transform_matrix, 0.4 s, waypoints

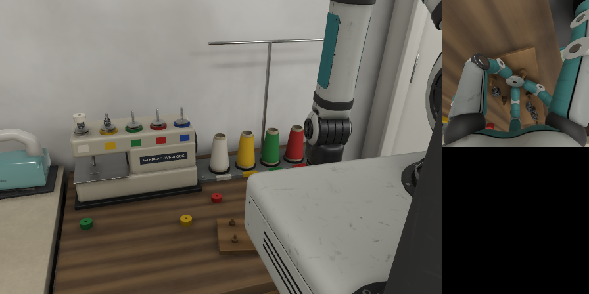R 385 -31 15, 0 0 -100, -13 99 0, 29, tips 0 -23 133, 112 -36 130, 13 18 133, -13 18 132, -112 -36 129. Base. Camera -156 340 524, 86 -26 -44, -28 -96 2
matrix: -0.992 -0.129 -0.002 0.385 -0.129 0.992 0.002 -0.031 0.001 0.002 -1.000 0.015; gripper: 0.029; thumb: 0.000 -0.023 0.133; index: 0.112 -0.036 0.130; middle: 0.013 0.018 0.133; ring: -0.013 0.018 0.132; little: -0.112 -0.036 0.129
base: 0.000 0.000 0.000

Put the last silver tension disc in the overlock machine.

matrix: -0.992 -0.129 -0.002 0.389 -0.129 0.992 0.002 -0.029 0.002 0.002 -1.000 0.016; gripper: 0.014; thumb: 0.000 -0.017 0.130; index: 0.102 -0.033 0.138; middle: 0.011 0.014 0.129; ring: -0.010 0.014 0.129; little: -0.102 -0.033 0.138
